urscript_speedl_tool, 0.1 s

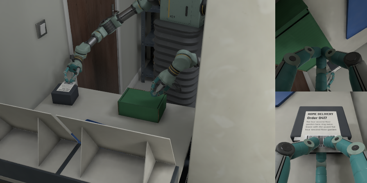R -413 972 1652, -19 38 -91, -81 46 36, 9, tips 0 -12 147, 11 7 147, -11 7 147. L 77 890 1381, -58 81 -3, -26 -22 -94, 0, tips 0 7 147, 6 -4 147, -7 -4 147. Base. Camera 1051, 0 54 84, 100 1 0

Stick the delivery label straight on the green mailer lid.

speedl(in_tool([0.000, 0.000, 0.000, 0.00, 0.00, 0.00]), a=5) # right
rq_move(255) # right
set_thumb([0.000, 0.017, 0.001]) # right
set_index([-0.011, -0.004, 0.001]) # right
set_middle([0.014, -0.010, 0.001]) # right
speedl(in_tool([0.000, 0.000, 0.000, 0.00, 0.00, 0.00]), a=5) # left
rq_move(255) # left
set_thumb([0.000, 0.000, 0.000]) # left
set_index([0.000, 0.000, 0.000]) # left
set_middle([0.000, 0.000, 0.000]) # left
set_base([0.000, 0.000, 0.00])
